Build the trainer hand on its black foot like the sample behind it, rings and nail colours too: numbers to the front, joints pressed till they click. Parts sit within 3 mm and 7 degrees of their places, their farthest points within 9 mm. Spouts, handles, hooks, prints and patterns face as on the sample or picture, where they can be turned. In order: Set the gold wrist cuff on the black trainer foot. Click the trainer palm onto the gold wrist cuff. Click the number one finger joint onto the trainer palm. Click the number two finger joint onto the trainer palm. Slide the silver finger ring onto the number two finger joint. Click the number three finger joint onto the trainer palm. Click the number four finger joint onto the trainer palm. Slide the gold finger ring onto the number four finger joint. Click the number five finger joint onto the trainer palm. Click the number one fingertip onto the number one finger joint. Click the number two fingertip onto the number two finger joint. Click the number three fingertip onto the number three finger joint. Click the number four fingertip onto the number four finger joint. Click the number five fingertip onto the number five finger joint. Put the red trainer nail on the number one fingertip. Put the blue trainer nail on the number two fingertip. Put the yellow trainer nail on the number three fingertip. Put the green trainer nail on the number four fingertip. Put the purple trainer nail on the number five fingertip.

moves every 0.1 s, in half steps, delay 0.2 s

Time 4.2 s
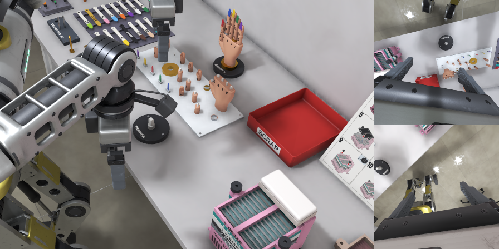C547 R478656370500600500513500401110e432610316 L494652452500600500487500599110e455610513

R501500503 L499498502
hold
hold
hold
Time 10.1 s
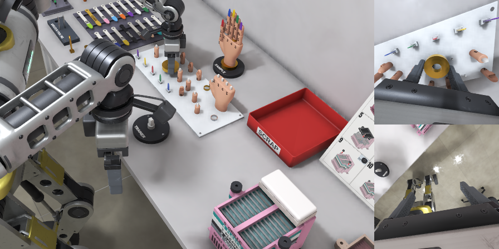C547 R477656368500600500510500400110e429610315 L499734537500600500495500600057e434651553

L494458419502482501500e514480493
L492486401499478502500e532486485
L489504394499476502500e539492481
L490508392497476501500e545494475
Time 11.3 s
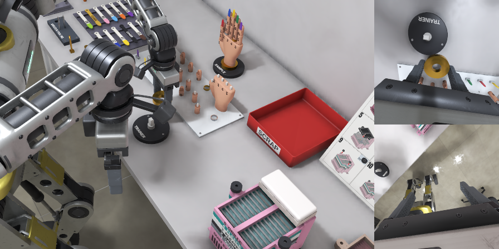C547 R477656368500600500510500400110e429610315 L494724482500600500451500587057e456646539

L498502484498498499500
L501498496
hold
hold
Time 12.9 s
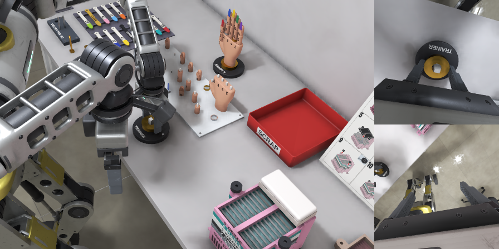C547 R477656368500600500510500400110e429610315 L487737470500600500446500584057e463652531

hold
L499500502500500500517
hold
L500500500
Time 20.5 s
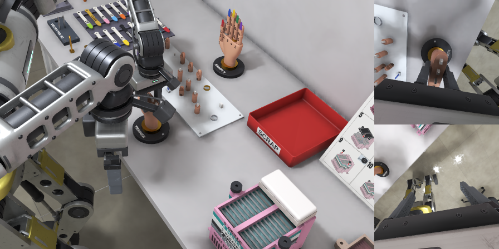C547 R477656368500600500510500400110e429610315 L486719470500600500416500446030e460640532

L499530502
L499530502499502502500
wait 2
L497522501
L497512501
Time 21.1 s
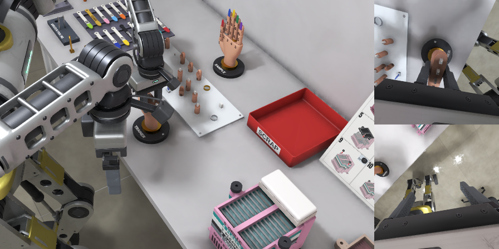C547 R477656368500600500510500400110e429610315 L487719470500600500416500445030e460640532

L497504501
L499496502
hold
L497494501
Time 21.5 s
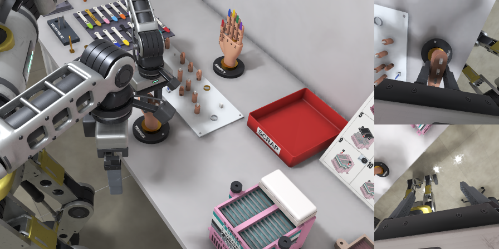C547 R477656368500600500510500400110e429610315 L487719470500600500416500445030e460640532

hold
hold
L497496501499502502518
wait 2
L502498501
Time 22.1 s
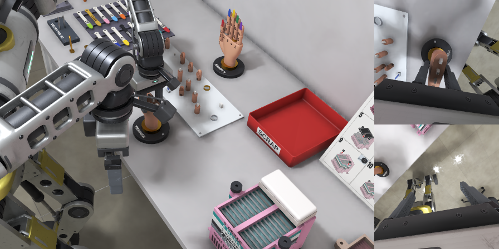C547 R477656368500600500510500400110e429610315 L486719470500600500416500445048e460640533

L502494501
L500486500
L500468500
L500446500
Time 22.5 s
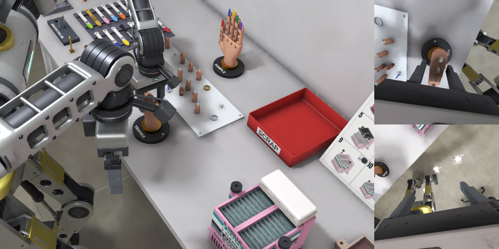C547 R477656368500600500510500400110e429610315 L486718470500600500416500446048e460640533

L508440503500486500500
L521450512500464500500e490470501
L534468518500442500500
L541488522502430501500
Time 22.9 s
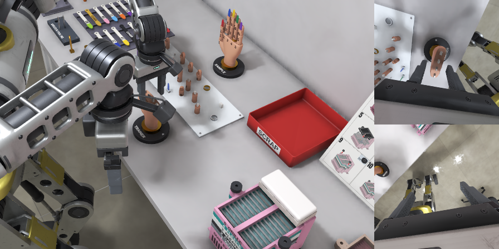C547 R477656368500600500510500400110e429610315 L488706471500600500423500436048e457634534

L545506525502424501500
L547520527500422500500
L545528525500422500500
L542534523500422500500
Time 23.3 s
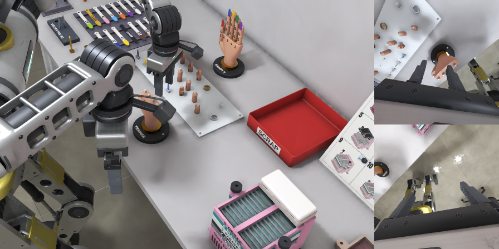C547 R477656368500600500510500400110e429610315 L497705475499600500461500408048e458633534

L537534520501422498484e511508491
L536534519501422498500e512508489
L536532519501424498500e512510489
L533534519500424500500
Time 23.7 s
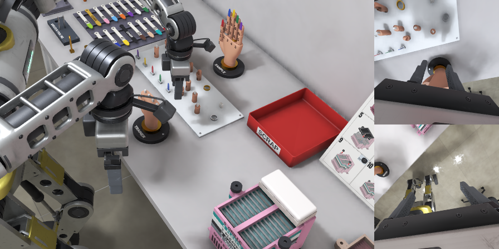C547 R477656368500600500510500401110e429610315 L505712480500600500518500402033e460636532

L533532519500422500500
L536534519500422500500
L536534519500428500500
L534532518501438498500
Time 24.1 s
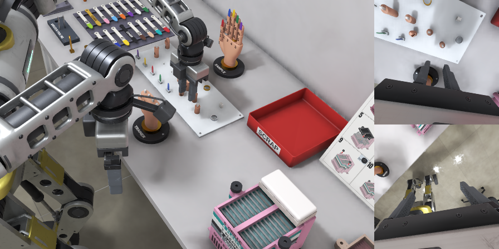C547 R477656368500600500510500400110e429609315 L513719484499600500569500428032e462639530

L528528516501452498500
L521522512500468500500
L514512507500484500500
L508504503
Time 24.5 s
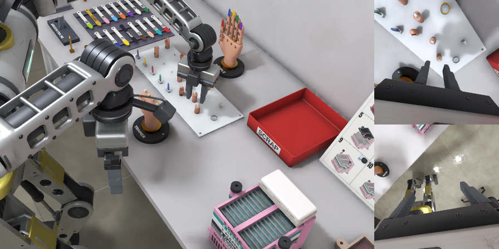C547 R477656368500600500510500400110e429609315 L519726488500600500593500462032e465644527

hold
L500500500500500500500
hold
L500506500
L500516500
L500530500
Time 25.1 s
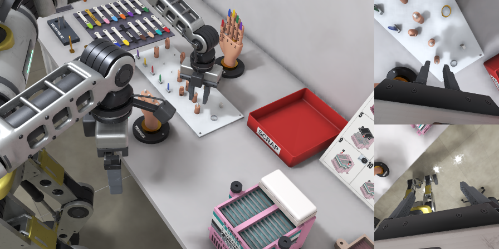C547 R477656368500600500510500400110e430609315 L521727489500600500594501466032e466645526

L500544500
L499546502
L500536500
L500520500
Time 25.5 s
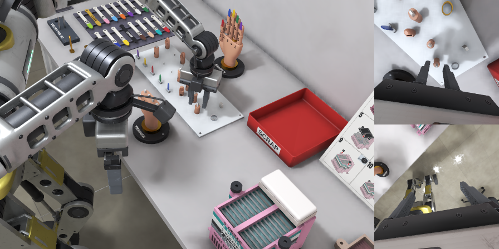C547 R477656368500600500510500400110e430609315 L521733488499600500594501466032e467648525

L500508500499502497500
L500502500498502499468
L500500500500500500500
hold
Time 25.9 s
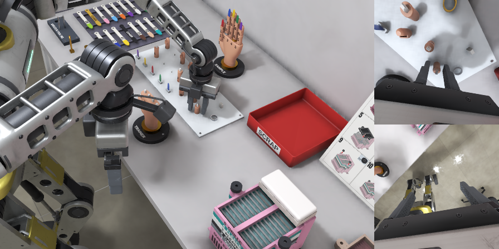C547 R477656368500600500510500400110e430609315 L521738489500600500594500466032e467651524

hold
hold
hold
hold
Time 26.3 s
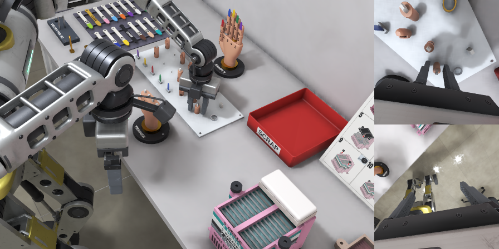C547 R477656368500600500510500400110e430609315 L521738489500600500594500466032e467651524

hold
L500494500
L500484500
L494468498500506500500e497476505
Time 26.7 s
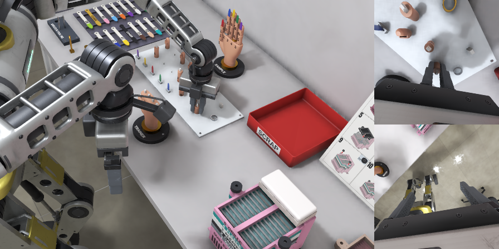C547 R477656368500600500510500400110e430609315 L521738489500600500594500466016e467651525

L482454498500518500500
L469446496500538500500
L454446493500560500500
L450450493500576500500
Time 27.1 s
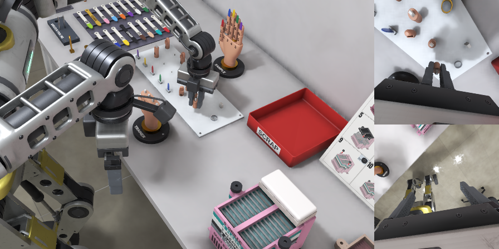C547 R477656368500600500510500400110e430610315 L518730488500600500590500457016e466646526

L451454491499582502500
L455456492501582503500
L457458493502582501500e478478519
L460462492500582500500e475476519
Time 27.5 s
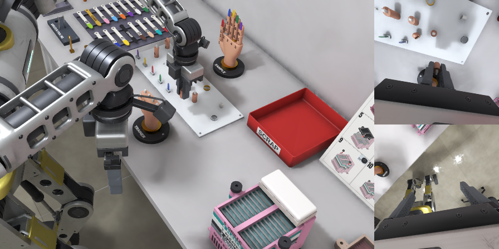C547 R477656368500600500510500400110e430610315 L508720486500600500554500416016e460640533

L463466494500580500500
L463468494500580500500
L458468494500582500500
L451470491499582502500
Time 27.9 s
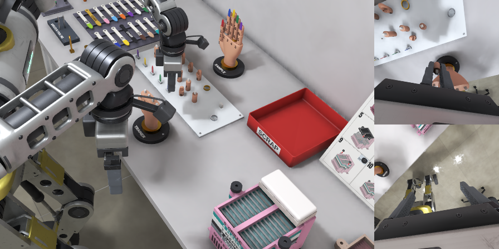C547 R477656368500600500510500400110e429610315 L498711485501600500489500401016e454636538

L443472491502580501500
L442478490502576501500e477488516
L445486489500568500500e479490513
L455492492499552502500
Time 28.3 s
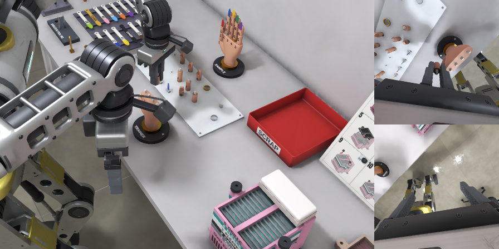C547 R477656368500600500510500400110e429610315 L488705483501600500440501420016e450635541

L466496494499534502500
L478498497500518500500
hold
hold
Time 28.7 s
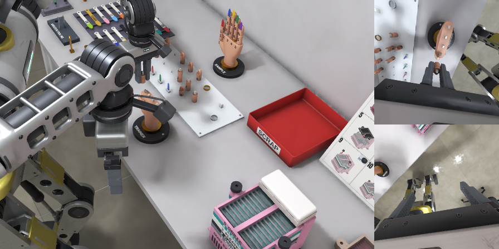C547 R477656368500600500510500400110e429610315 L479704482500600500417500445016e446633544

hold
L501512498
L501526498
L501542498
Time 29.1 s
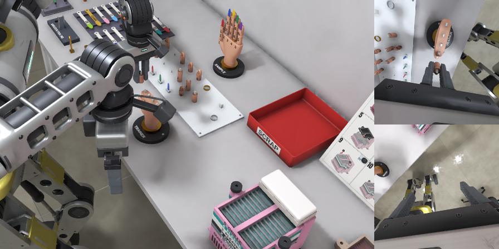C547 R477656368500600500510500400110e429610315 L479704482500600500416500446016e446633544

L501552498
L500548500
L500538500
L500530500
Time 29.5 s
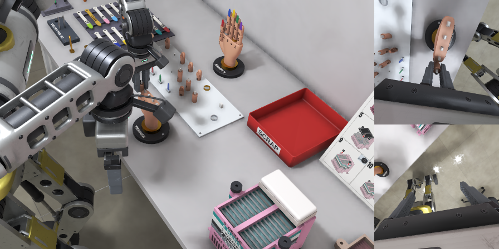C547 R477656368500600500510500400110e429610315 L479713481500600500416500445016e448637544

L500528500
L500534500
L500536500e509506494
L500528500e507506497
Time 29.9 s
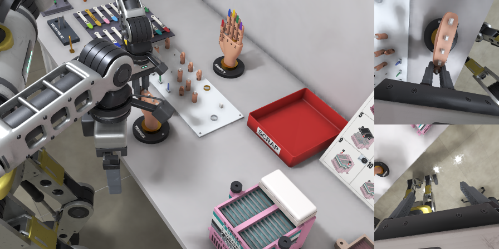C547 R477656368500600500510500401110e429610315 L479718481501600500416501446016e449640543

L500528500
hold
hold
hold
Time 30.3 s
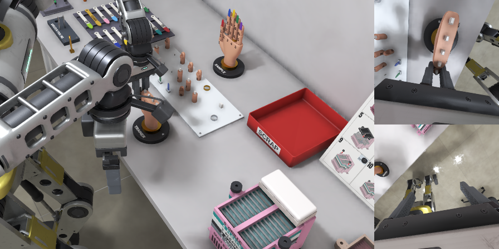C547 R477656368500600500510500401110e430609315 L479718481501600500416501446016e450639543

L500520500
L500512500
L500504500
L500498500
hold
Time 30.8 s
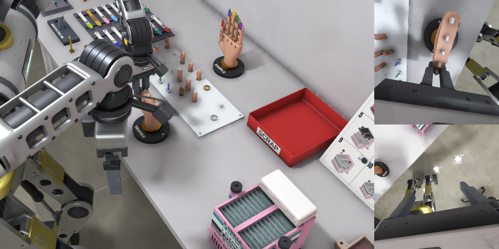C547 R477656368500600500510500400110e430609315 L479718481501600500416501446016e450640543

L500496500
hold
hold
L500496500499500502517
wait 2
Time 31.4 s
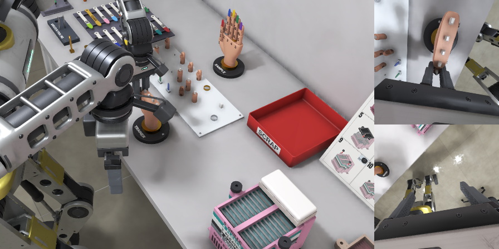C547 R477656368500600500510500400110e430609315 L479718481500600500416500446016e449640543

hold
L500496500
L500486500
L500468500
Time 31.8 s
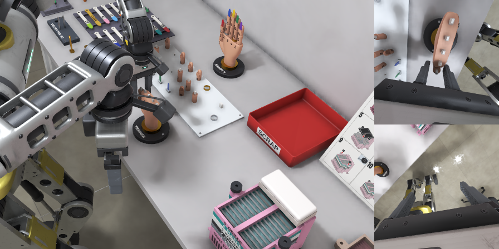C547 R477656368500600500510500400110e430609315 L479718482500600499416499445033e449639543

L502446501
L516440516502498501500
L541450539502496501500
L560478557500494500500
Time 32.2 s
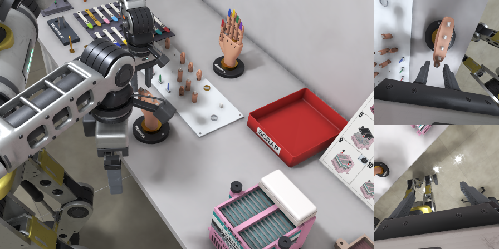C547 R477656368500600500510500400110e430609315 L479709482500600499416500446033e448637544

L567508566500494500500e491506506
L568534567500494500490
L568548564501494498500
L564556562501492498500
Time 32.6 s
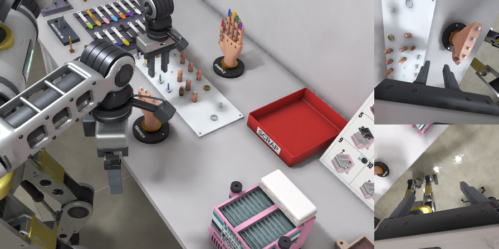C547 R477656368500600500510500400110e430610315 L492706494499600500419499442033e444636546

L564556559501492498500
L559552556500494500500
L552546549500496500500
L541536537501496498500
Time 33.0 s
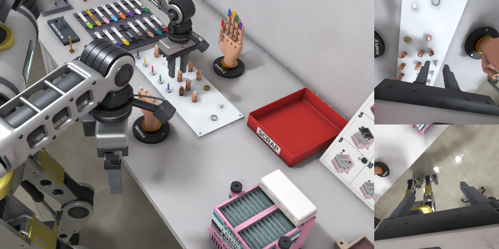C547 R477656368500600500510500400110e429610315 L507719509499600500422499437022e449643544

L525524524
L514512512
L507504504
hold
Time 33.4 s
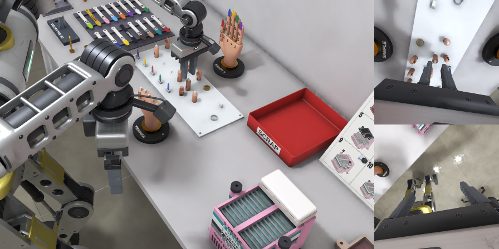C547 R477656368500600500510500400110e429610315 L514725514500600500423500436023e452646542

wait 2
L500506500
L500516500
L498532499
L498544499
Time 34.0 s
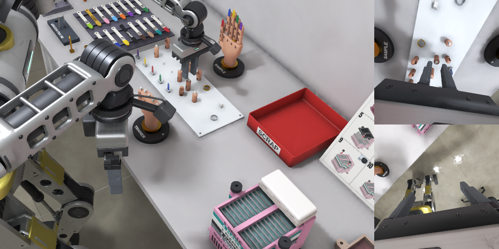C547 R477656368500600500510500400110e429610315 L514725515500600500423500436023e452647542

L500546500e510516492
L502540501e511512491
L500530500
L500520500
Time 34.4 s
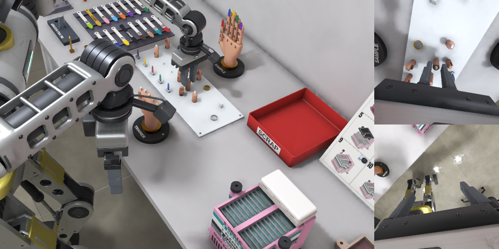C547 R477656368500600500510500401110e429610315 L514733514500600500423500436023e453650541

hold
hold
L500500500
L500500500500500500478
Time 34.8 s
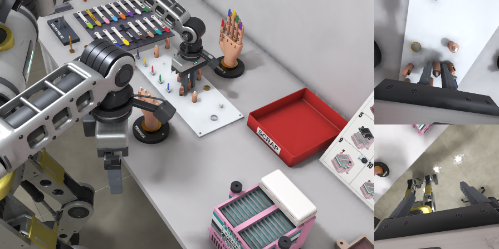C547 R477656368500600500510500400110e429610315 L514738515500600500423500436023e454652540

hold
hold
hold
L500496500
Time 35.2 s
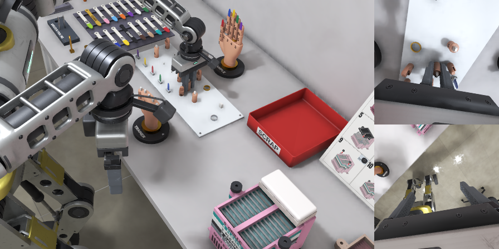C547 R477656368500600500510500400110e429610315 L514738515500600500423500436016e454652540

L500486500
L496468495
L492446490
L479436474
L462438453
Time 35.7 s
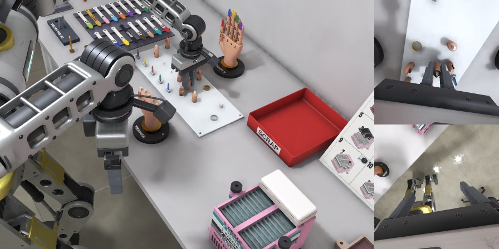C547 R477656368500600500510500400110e429610315 L513735514500600500423500436016e453650541

L448444437
L445446432
L443448431
L441448430e494466498
